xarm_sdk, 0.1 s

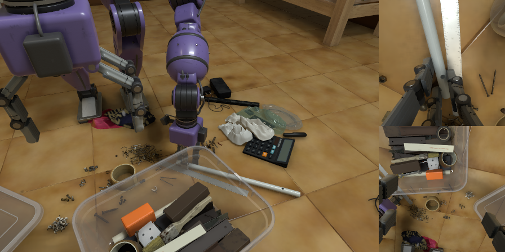R 686 -16 404, 0 0 -100, 0 -100 0, 128. L 471 200 22, 3 -4 -100, 77 -63 5, 16. Camera 992 39 628, -73 24 -64, 33 94 -2
right.set_servo_cartesian([686.3, -16.2, 403.7, 180.0, 0.0, 0.0])
right.set_gripper_position(850)
left.set_servo_cartesian([470.7, 199.9, 22.0, 177.2, 0.4, 50.8])
left.set_gripper_position(104)

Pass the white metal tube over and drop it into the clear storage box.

right.set_servo_cartesian([682.1, -11.2, 399.7, 180.0, 0.0, -0.5])
right.set_gripper_position(584)
left.set_servo_cartesian([470.7, 199.9, 43.0, 177.1, 0.5, 50.8])
left.set_gripper_position(0)
